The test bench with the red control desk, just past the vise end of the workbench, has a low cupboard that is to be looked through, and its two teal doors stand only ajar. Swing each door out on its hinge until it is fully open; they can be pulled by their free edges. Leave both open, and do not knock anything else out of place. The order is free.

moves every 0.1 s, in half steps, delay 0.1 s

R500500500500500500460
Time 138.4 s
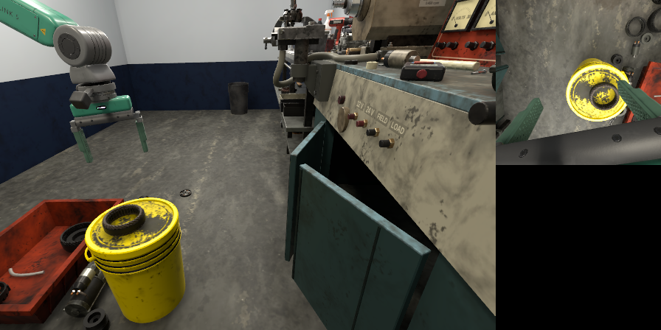C526 R428559386505600498407504463110e353457409

R514498503499500497460
R535494505497498497460
R563488510494498493460
R588484516493496491460
R604484520492496488463
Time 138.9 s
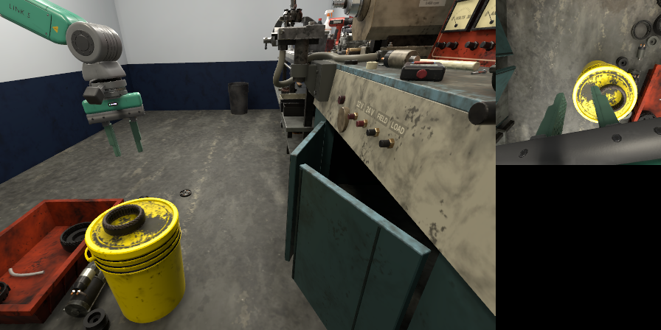C526 R437557387509600495408506462026e356458407

R615482520491496486500
R617482521491496486500
R620482522491494486500
R620484522491494486500
R620484522489496485500
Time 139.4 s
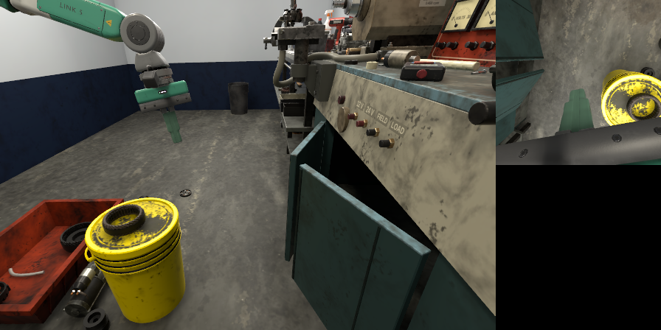C526 R468553393521597488411514457000e375464403

R618486522489496485500
R618488522491496486500
R621488521491496486500
R619488520489496485500
R618488522489494485500
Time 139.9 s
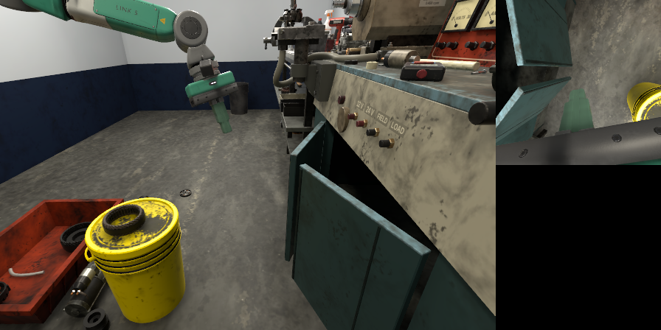C526 R495550399532593482414521453000e392468402

R618490522489494485500e588512512
R618492522489496485500e590512517
R619492520489496485500e590512523
R617494521491496486500
R610494521491496486500
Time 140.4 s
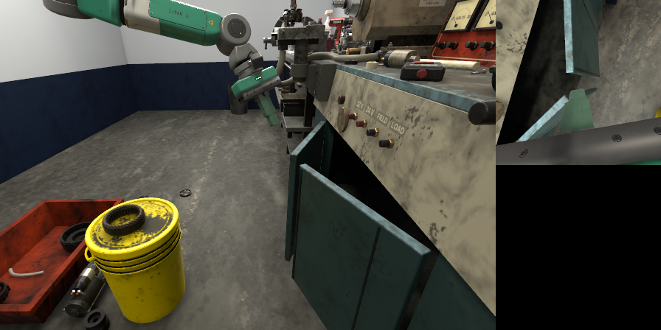C526 R528547405545586476420527447000e419472408

R592496518492496488500
R570496513494496489500
R543498506
R517500500497500497500
hold
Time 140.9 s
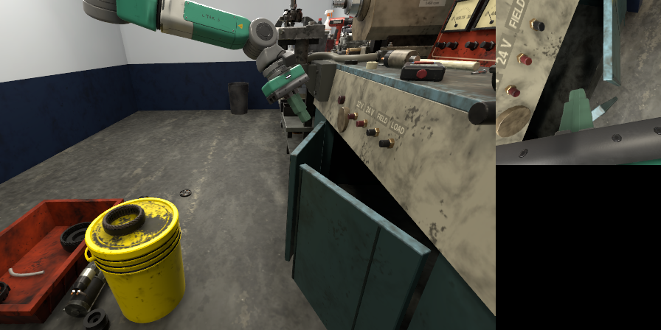C526 R543547409551582473423531444000e430474413

hold
hold
hold
R500502500
R500512500e501508498
R500528500e501524498
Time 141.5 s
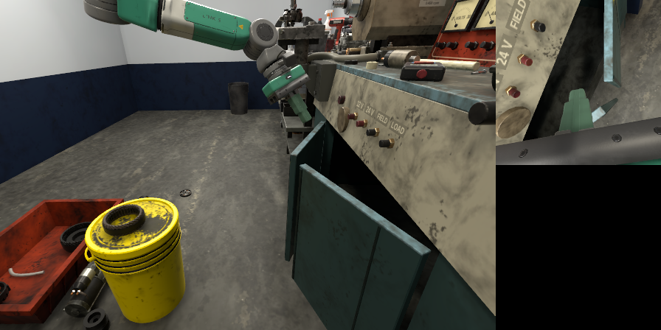C526 R543548409552581473423530444000e431475413

R500544500e500542500
R500552500e499550502
R500554500e499552502
R500552500e500550500
R500542500e499544497
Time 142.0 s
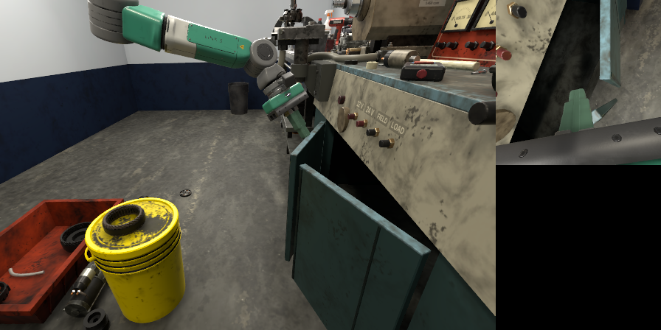C526 R543560409552581473423530444000e431487414

R500526500e497532497
hold
hold
hold
hold
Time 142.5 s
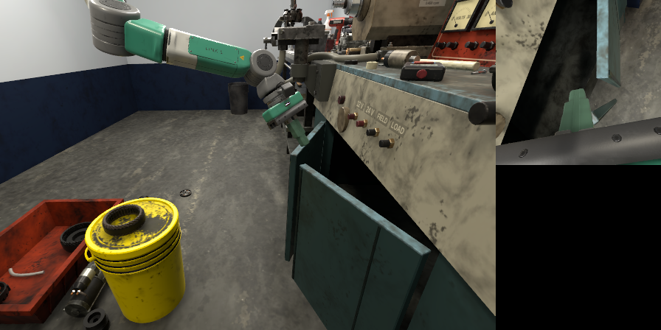C526 R543563409552581473423530444000e431491413

hold
R511504489
R524506477
R537512467499500497500
R543518463499502497500
R542530461
